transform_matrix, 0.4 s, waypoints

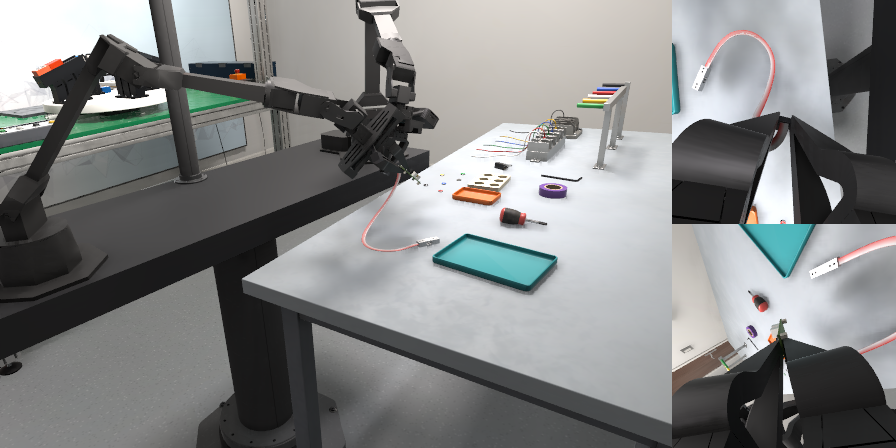R 445 83 147, 35 65 -67, -43 -53 -73, 2. L 349 153 118, 2 -32 -95, -96 25 -11, 11. Camera 969 -662 413, -64 67 -38, 74 67 -5
right matrix: 0.833 -0.427 0.351 0.445 -0.546 -0.530 0.649 0.083 -0.092 -0.733 -0.675 0.147; gripper: 0.002
left matrix: -0.271 -0.962 0.023 0.349 -0.914 0.250 -0.319 0.153 0.302 -0.107 -0.947 0.118; gripper: 0.011

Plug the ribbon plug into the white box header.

right matrix: 0.762 -0.445 0.470 0.436 -0.647 -0.508 0.569 0.087 -0.014 -0.738 -0.675 0.149; gripper: 0.000
left matrix: -0.102 -0.995 0.009 0.374 -0.853 0.083 -0.515 0.158 0.511 -0.060 -0.857 0.146; gripper: 0.006
